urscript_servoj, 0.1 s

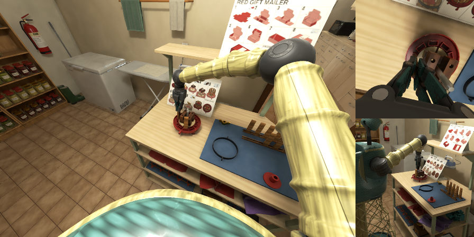R joints 113 -7 53 73 128 62 72, 774 251 156, 0 1 -100, -15 -99 -1, 7. Torso joints 709. Base. Camera 127 28 712, 68 25 -69, 34 -94 0
servoj([1.9733, -0.1269, 0.9200, 1.2770, 2.2339, 1.0875, 1.2482])
rq_move(238)
set_torso([0.709])
set_base([0.000, 0.000, 0.0000])

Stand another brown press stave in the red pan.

rq_move(215)
set_base([0.000, 0.000, 0.0001])
